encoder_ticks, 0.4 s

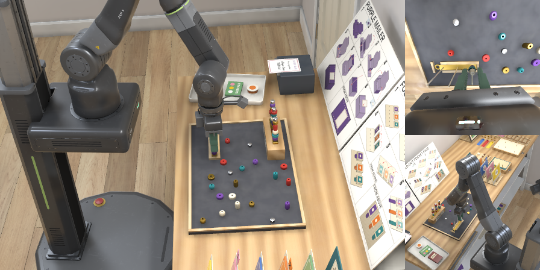R joints 11 43 108 0 29 -21, 427 -138 55, 0 0 -100, 18 -98 0, 23. Torso joints 488. Camera 597 -1517 1244, -11 76 -64, 99 9 -6
2174,2534,3281,2049,2376,1805,23,488

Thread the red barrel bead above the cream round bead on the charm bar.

2174,2475,3274,2049,2442,1806,23,488
